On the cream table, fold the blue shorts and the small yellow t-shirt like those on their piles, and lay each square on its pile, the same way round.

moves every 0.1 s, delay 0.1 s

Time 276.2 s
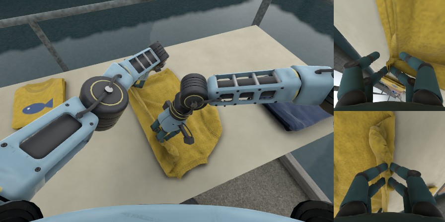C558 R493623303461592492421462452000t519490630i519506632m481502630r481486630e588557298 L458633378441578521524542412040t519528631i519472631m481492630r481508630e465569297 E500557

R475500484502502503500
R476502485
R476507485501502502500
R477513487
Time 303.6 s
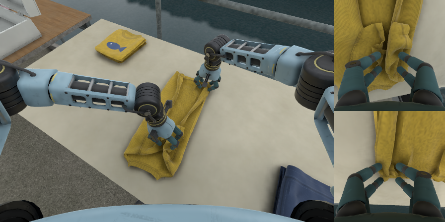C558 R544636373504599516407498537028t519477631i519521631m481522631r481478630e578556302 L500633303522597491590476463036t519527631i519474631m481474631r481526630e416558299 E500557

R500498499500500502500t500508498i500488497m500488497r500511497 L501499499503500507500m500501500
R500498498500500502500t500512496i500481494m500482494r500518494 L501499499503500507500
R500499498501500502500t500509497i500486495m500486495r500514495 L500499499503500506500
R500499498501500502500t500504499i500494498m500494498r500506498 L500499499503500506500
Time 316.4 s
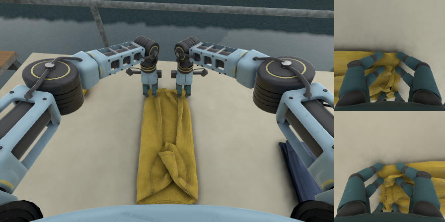C558 R517639365500600500504500400027t519479631i519521631m481521631r481479631e558561304 L482639365500600500505500600028t519522631i519478631m481479631r481522631e443562303 E500557

hold
Rt500505500i500495500r500505500 Li500505500m500504500r500495500
Rt500505500i500495500m500496500r500505500 Lt500494500i500505500m500505500r500495500
Rt500505500i500495500m500495500r500505500 Lt500494500i500505500m500505500r500495500
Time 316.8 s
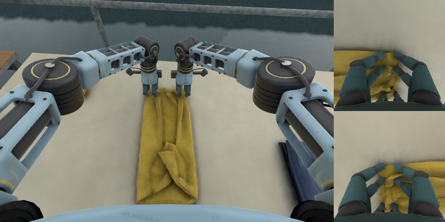C558 R516638365500600500504500400017t519483631i519517631m481518631r481483631e558561304 L482639365500600500505500600018t519516631i519482631m481482631r481517631e443562303 E500557

Rt500505500i500495500m500495500r500506500 Lt500494500i500505500r500495500
Rt500505500i500495500r500506500 Lt500494500i500505500m500504501r500495500
Rt500505500i500495500m500496500r500506500 Lt500494500i500506500m500504501r500494500
Rt500505500i500495500m500496500r500506500 Lt500494500i500506500m500505500r500494500
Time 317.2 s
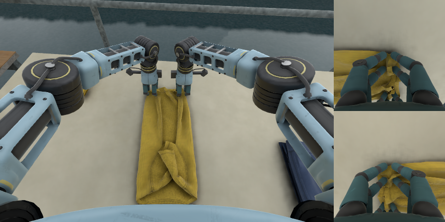C558 R516639365500600500504500400006t519489631i519511631m481515631r481488632e558561304 L482638365500600500505500600006t519509632i519487631m481485631r481513631e443562303 E500557

Rt500505500i500495500m500496500r500506499 Lt500494500i500506500m500501500r500494500
Rt500506500i500495500m500496500r500507499 Lt500494499i500507499m500500499r500493499
Rt500506500i500495500m500501500r500507499 Lt500494499i500508499r500493499
Rt500506499i500494499r500507499 Lt500497499i500504499r500492499
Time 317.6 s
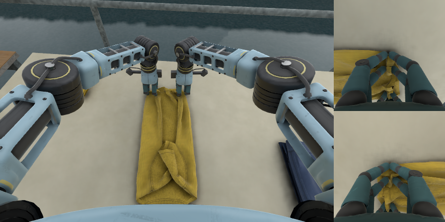C558 R516638365500600500504500400000t519494632i519508632m481513631r481492632e558561304 L482638366500600500505500600000t519505633i519489633m481485631r481509632e443562303 E500557

Rt500505499i500493499r500507499 Li500504498r500493499
Rt500507497i500490496m500492498r500509496 Lt500492496i500512495m500506498r500492496
Rt500515492i500478488m500479492r500521488 Lt500484492i500524488m500519492r500481489
Rt500523485i500467477m500468483r500531478 Lt500477486i500535479m500530484r500471480
Rt500524484i500465475m500467480r500532476 Lt500475484i500538475m500532482r500469478
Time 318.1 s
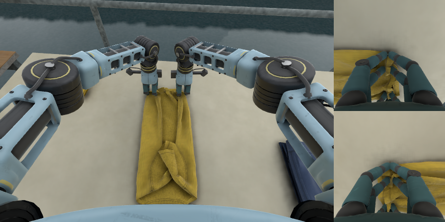C558 R516638365500600500504500400000t519497632i519507632m481513631r481496632e558561304 L482638366500600500505500600000t519505632i519489633m481486630r481505631e443562303 E500557

Rm500467481
hold
Rt500523486
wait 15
R502496499 L499496499
R503489498502501500500 L499489498502499500500
R505480496503502500500 L499480496503499500500
R507471493504502500500m500468481 L498472492504498500500r500470478
R507467488504502500500 L498467488504498500500
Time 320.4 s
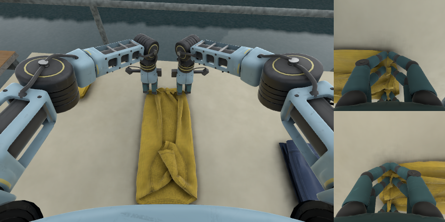C558 R517636364500600502503502400000t519497631i519507632m481513630r481496632e562559304 L482636365500600501504499600000t519504632i519489633m481486630r481504631e439560303 E500557

R507467486504501500500 L497467485504498500500
R506469483504501500500 L498468482504498500500
R506471481504501500500 L498471480504498500500
R505476481503501500500 L499475480504498500500
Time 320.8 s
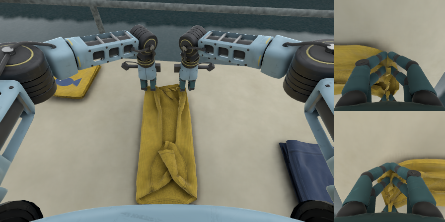C558 R520624360500600508501508400000t519497631i519507632m481513630r481496632e574549303 L481624360500600507502493600000t519504632i519489633m481487630r481505631e427551303 E500557

R504481484502501500500 L499481482
R502489489501501500500 L499489488501499500500
hold
hold
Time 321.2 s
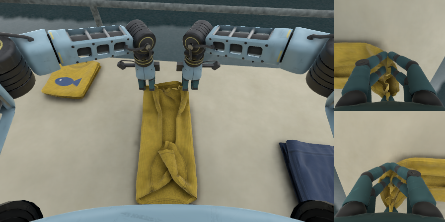C558 R521618356500599511500511401000t519497631i519507632m481513630r481496632e579546302 L481618356500599511500489599000t519504632i519489633m481487630r481505631e423548302 E500557

hold
hold
hold
hold
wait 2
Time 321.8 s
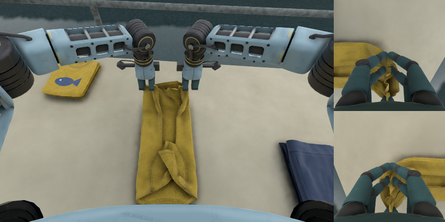C558 R521618355500599510500510401000t519497631i519507632m481513630r481496632e579546302 L481618355500599510500490599000t519504632i519489633m481487630r481505631e423548302 E500557

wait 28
R500494489503500500500 L500493488503500500500
R500488478505500500500e515487494 L500488477506500500500
R500483468507500500500e521483491 L499483468508500500500
R499482465508500500500e520483490 L499482465508500499500e478483491
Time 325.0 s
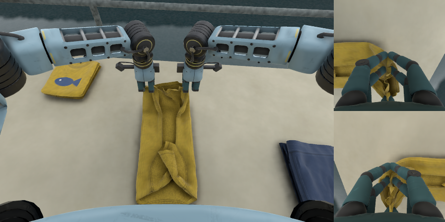C558 R521616351500599514500514401000t519497631i519507632m481513630r481496632e581545300 L481616351499599514500486599000t519504632i519489633m481487630r481505631e420546300 E500557

R499482466508500500500e519486490 L499482465507500499500
R500484469507500500500e515487491 L499484468506500500500
R500489478 L499489477504500500500
R500494487502500500500
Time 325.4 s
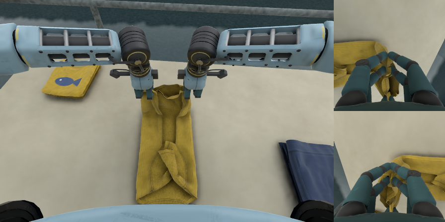C558 R521610340500597524500524403000t519497631i519507632m481512630r481496632e589538297 L481610340500597524500476597000t519505632i519489633m481487630r481505631e412540297 E500557

hold
L500499499
hold
hold
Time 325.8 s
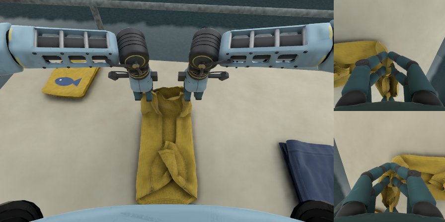C558 R521609339500597524500524403000t519497631i519507632m481512630r481496632e589537296 L481609339500597524500476597000t519505632i519489633m481487630r481505631e411540297 E500557

hold
hold
B499500500
B493500500
B481500500
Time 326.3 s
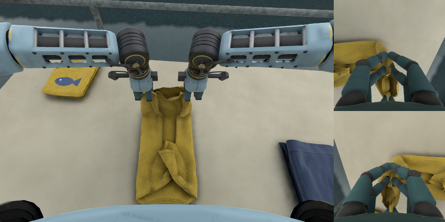C558 R521609339500597524500524403000t519497631i519507632m481512630r481496632e589537296 L481609339500597524500476597000t519505632i519489633m481487630r481505631e411540297 E500557

B466500500
B453500500
B444500500
L500499497501500500500 B437500500
